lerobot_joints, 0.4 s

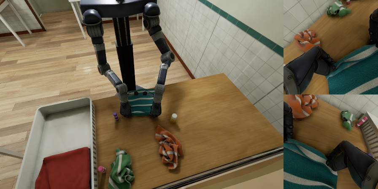R joints 4 21 -26 72 -4 -61 43, 555 -97 819, -4 19 -98, 96 -28 -9, 2, tips 16 32 124, 20 49 125, 5 50 125, -13 48 122, -28 49 109. L joints 20 47 -69 53 45 -45 16, 605 67 820, -13 -14 -98, -96 28 9, 1, tips 17 -34 125, 22 -49 125, 4 -50 125, -13 -47 122, -27 -49 109. Torso joints 669. Base. Camera 1045 -125 1733, -58 15 -80, 26 96 -1
{"right_j1.pos": 4.5, "right_j2.pos": 21.0, "right_j3.pos": -25.8, "right_j4.pos": 72.4, "right_j5.pos": -4.1, "right_j6.pos": -61.1, "right_j7.pos": 43.1, "right_grip.pos": 2, "right_thumb_x.pos": 15.6, "right_thumb_y.pos": 32.3, "right_thumb_z.pos": 124.0, "right_index_x.pos": 20.1, "right_index_y.pos": 48.8, "right_index_z.pos": 125.0, "right_middle_x.pos": 4.7, "right_middle_y.pos": 49.7, "right_middle_z.pos": 125.3, "right_ring_x.pos": -12.9, "right_ring_y.pos": 47.6, "right_ring_z.pos": 121.7, "right_little_x.pos": -27.9, "right_little_y.pos": 49.0, "right_little_z.pos": 109.3, "left_j1.pos": 20.0, "left_j2.pos": 46.7, "left_j3.pos": -68.9, "left_j4.pos": 52.8, "left_j5.pos": 45.1, "left_j6.pos": -44.7, "left_j7.pos": 16.3, "left_grip.pos": 1, "left_thumb_x.pos": 16.6, "left_thumb_y.pos": -33.6, "left_thumb_z.pos": 124.6, "left_index_x.pos": 22.1, "left_index_y.pos": -49.3, "left_index_z.pos": 125.4, "left_middle_x.pos": 4.1, "left_middle_y.pos": -49.7, "left_middle_z.pos": 125.1, "left_ring_x.pos": -12.5, "left_ring_y.pos": -47.0, "left_ring_z.pos": 121.5, "left_little_x.pos": -27.2, "left_little_y.pos": -49.1, "left_little_z.pos": 109.3, "t1.pos": 669.5, "forward.pos": 0.0, "left.pos": 0.0, "turn_left.pos": 0.0}

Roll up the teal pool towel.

{"right_j1.pos": 4.8, "right_j2.pos": 22.4, "right_j3.pos": -25.7, "right_j4.pos": 71.1, "right_j5.pos": -3.0, "right_j6.pos": -59.5, "right_j7.pos": 41.1, "right_grip.pos": 0, "right_thumb_x.pos": 18.7, "right_thumb_y.pos": 64.0, "right_thumb_z.pos": 111.0, "right_index_x.pos": 18.7, "right_index_y.pos": 30.3, "right_index_z.pos": 116.2, "right_middle_x.pos": 4.9, "right_middle_y.pos": 40.0, "right_middle_z.pos": 120.7, "right_ring_x.pos": -12.9, "right_ring_y.pos": 48.1, "right_ring_z.pos": 121.6, "right_little_x.pos": -27.7, "right_little_y.pos": 49.8, "right_little_z.pos": 109.3, "left_j1.pos": 19.9, "left_j2.pos": 46.9, "left_j3.pos": -68.6, "left_j4.pos": 53.3, "left_j5.pos": 42.6, "left_j6.pos": -44.8, "left_j7.pos": 19.5, "left_grip.pos": 0, "left_thumb_x.pos": 19.0, "left_thumb_y.pos": -66.9, "left_thumb_z.pos": 109.8, "left_index_x.pos": 18.7, "left_index_y.pos": -30.8, "left_index_z.pos": 116.5, "left_middle_x.pos": 5.0, "left_middle_y.pos": -39.2, "left_middle_z.pos": 120.7, "left_ring_x.pos": -12.3, "left_ring_y.pos": -47.1, "left_ring_z.pos": 122.0, "left_little_x.pos": -27.5, "left_little_y.pos": -49.4, "left_little_z.pos": 109.3, "t1.pos": 669.2, "forward.pos": 0.0, "left.pos": 0.0, "turn_left.pos": 0.0}
